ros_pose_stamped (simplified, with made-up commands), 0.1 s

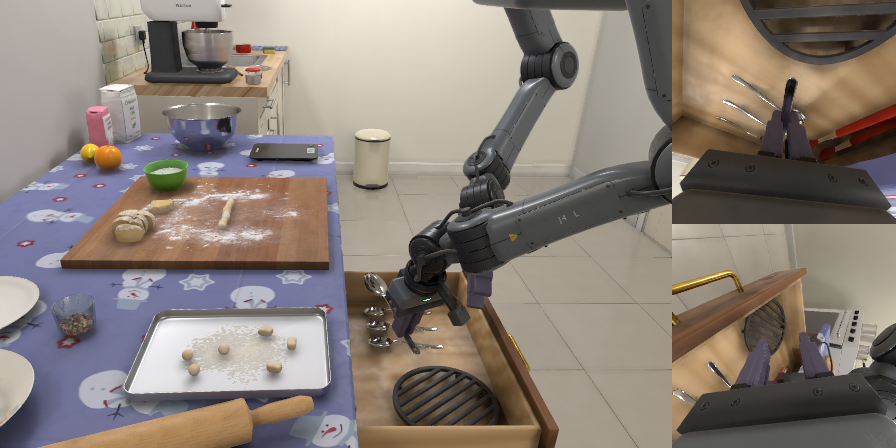R 74 107 148, 20 82 -54, 2 54 84, 42. L 195 79 63, 13 -31 -94, 91 41 0, 11. Base. Camera 368 884 629, -5 -91 -41, -100 4 2
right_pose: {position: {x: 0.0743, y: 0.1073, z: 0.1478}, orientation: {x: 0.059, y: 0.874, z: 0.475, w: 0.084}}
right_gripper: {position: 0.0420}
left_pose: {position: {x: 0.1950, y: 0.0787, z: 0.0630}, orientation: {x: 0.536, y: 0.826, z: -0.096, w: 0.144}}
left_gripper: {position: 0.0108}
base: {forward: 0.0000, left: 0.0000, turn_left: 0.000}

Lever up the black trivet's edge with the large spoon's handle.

right_pose: {position: {x: 0.0744, y: 0.1072, z: 0.1478}, orientation: {x: 0.059, y: 0.874, z: 0.474, w: 0.084}}
left_pose: {position: {x: 0.1950, y: 0.0787, z: 0.0590}, orientation: {x: 0.536, y: 0.826, z: -0.096, w: 0.144}}
left_gripper: {position: 0.0000}
base: {forward: 0.0000, left: -0.0001, turn_left: 0.000}
